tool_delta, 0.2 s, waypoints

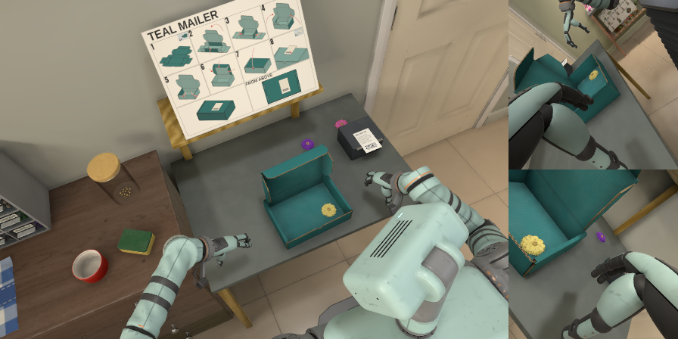R 255 998 532, 1 100 1, -54 0 84, 72, tips 13 -3 105, 18 81 105, 3 82 105. L -175 976 351, 7 100 5, -83 9 -54, 81, tips 13 10 103, 18 -88 104, 3 -89 106. Base. Camera 1876, -10 84 54, 99 12 0

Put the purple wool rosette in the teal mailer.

R496504504501501500499t500500500i500500500m500500500 L495495502499501500500t500499500i500500500m500500500 B537474501
